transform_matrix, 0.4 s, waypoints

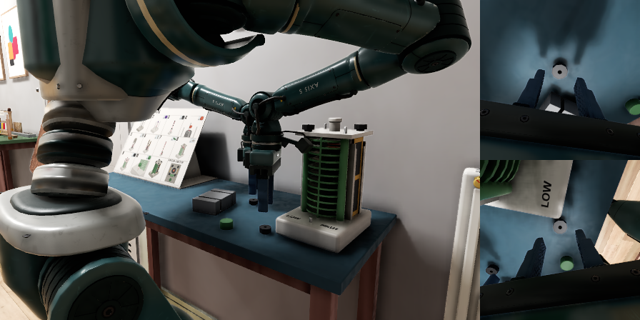R 298 -89 72, 0 0 -100, -86 -51 0, 46. L 420 68 51, -1 0 -100, -78 -62 0, 46. Base. Camera -184 -521 285, 67 72 -18, 73 -68 0
right matrix: 0.506 -0.862 -0.002 0.298 -0.862 -0.506 0.001 -0.089 -0.002 0.001 -1.000 0.072; gripper: 0.046
left matrix: 0.622 -0.783 -0.006 0.420 -0.783 -0.622 0.000 0.068 -0.003 0.004 -1.000 0.051; gripper: 0.046
base: 0.000 0.000 0.000

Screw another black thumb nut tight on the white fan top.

right matrix: 0.506 -0.862 0.002 0.297 -0.862 -0.506 0.004 -0.089 -0.002 -0.004 -1.000 0.017
left matrix: 0.624 -0.781 -0.005 0.420 -0.781 -0.624 -0.002 0.068 -0.002 0.005 -1.000 0.051
